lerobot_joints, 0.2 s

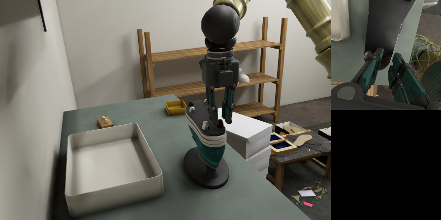R joints 153 27 50 124 -43 -65 145, 514 -42 220, -1 -1 -100, -98 -19 1, 23. Torso joints 516. Base. Camera 581 648 517, 10 -92 -37, -99 -8 -7
{"j1.pos": 152.5, "j2.pos": 27.3, "j3.pos": 50.3, "j4.pos": 124.5, "j5.pos": -42.9, "j6.pos": -65.0, "j7.pos": 144.8, "grip.pos": 20, "t1.pos": 516.2, "forward.pos": 0.0, "left.pos": 0.0, "turn_left.pos": 0.0}

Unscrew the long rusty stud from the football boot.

{"j1.pos": 152.1, "j2.pos": 27.0, "j3.pos": 49.8, "j4.pos": 125.1, "j5.pos": -43.6, "j6.pos": -63.9, "j7.pos": 145.2, "grip.pos": 20, "t1.pos": 516.4, "forward.pos": -0.1, "left.pos": 0.0, "turn_left.pos": 0.0}
